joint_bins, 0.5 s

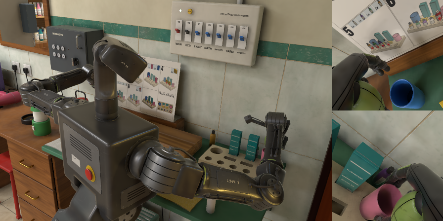R joints 64 31 -41 76 49 -78 12, 644 -219 953, 0 1 -100, 97 25 1, 49, tips 15 14 124, 24 77 126, 6 78 125, -10 43 56, -22 42 51. L joints 93 100 -85 97 75 -64 26, 392 609 985, -1 0 -100, -89 -45 0, 83, tips 15 2 125, 24 -96 125, 6 -96 125, -10 -40 66, -21 -39 60. Torso joints 385. Base. Camera -384 -651 1559, 65 66 -39, 72 -69 4

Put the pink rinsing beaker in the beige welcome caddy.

124 128 127 127 126 133 128 92 128 128 128 128 128 128 128 128 128 128 128 128 128 128 128 128 128 128 128 128 128 128 219 128 128 128 128 128 128 128 128 128 128 128 128 128 128 128 128 128 128 128
